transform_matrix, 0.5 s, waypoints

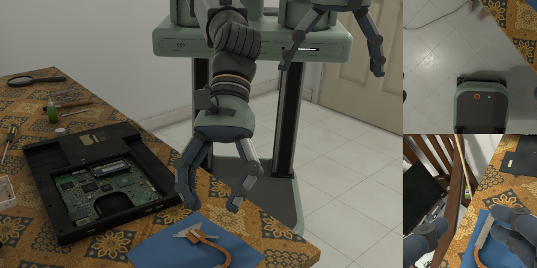R 896 -41 138, 74 -8 -67, -30 -93 -22, 42, tips 0 -30 146, 12 29 147, -12 29 147. L 678 132 264, 0 0 -100, 0 -100 0, 126, tips 0 75 145, 12 -74 147, -12 -74 147. Camera 1325 -6 465, -88 -10 -47, -12 99 0
right matrix: 0.601 -0.296 0.742 0.896 -0.357 -0.930 -0.082 -0.041 0.715 -0.215 -0.665 0.138; gripper: 0.042; thumb: 0.000 -0.030 0.146; index: 0.012 0.029 0.147; middle: -0.012 0.029 0.147
left matrix: 1.000 0.000 0.000 0.678 0.000 -1.000 0.000 0.132 0.000 0.000 -1.000 0.264; gripper: 0.126; thumb: 0.000 0.075 0.145; index: 0.012 -0.074 0.147; middle: -0.012 -0.074 0.147

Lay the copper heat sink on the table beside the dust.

done
